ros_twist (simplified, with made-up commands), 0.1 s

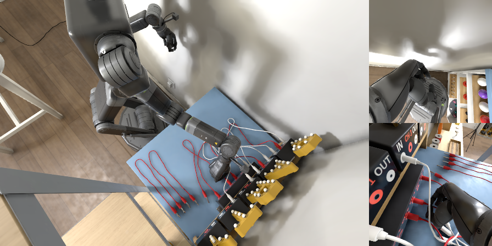R 305 -607 17, 34 -29 -90, -91 -33 -24, 0, tips 17 38 107, 19 52 109, 6 44 74, -10 40 66, -22 40 59. L 260 114 110, 3 -64 -77, -54 -66 53, 8, tips 18 -31 106, 18 -63 108, 7 -44 74, -10 -41 66, -21 -39 60. Base. Camera 77 -608 940, 13 33 -94, 96 -30 3

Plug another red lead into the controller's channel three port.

right_twist: {linear: {x: 0.011, y: -0.022, z: 0.002}, angular: {x: 0.00, y: 0.00, z: 0.00}}
right_gripper: {position: 0.000}
right_thumb: {thumb_x: 0.003, thumb_y: 0.028, thumb_z: -0.019}
right_index: {index_x: 0.007, index_y: -0.014, index_z: -0.013}
right_middle: {middle_x: 0.000, middle_y: 0.000, middle_z: 0.000}
right_ring: {ring_x: 0.000, ring_y: 0.000, ring_z: 0.000}
right_little: {little_x: 0.000, little_y: 0.000, little_z: 0.000}
left_twist: {linear: {x: 0.000, y: 0.000, z: 0.000}, angular: {x: 0.00, y: 0.00, z: 0.00}}
left_gripper: {position: 0.008}
left_thumb: {thumb_x: 0.000, thumb_y: 0.000, thumb_z: 0.000}
left_index: {index_x: 0.000, index_y: 0.000, index_z: 0.000}
left_middle: {middle_x: 0.000, middle_y: 0.000, middle_z: 0.000}
left_ring: {ring_x: 0.000, ring_y: 0.000, ring_z: 0.000}
left_little: {little_x: 0.000, little_y: 0.000, little_z: 0.000}
cmd_vel: {linear: {x: 0.000, y: 0.000}, angular: {z: 0.00}}
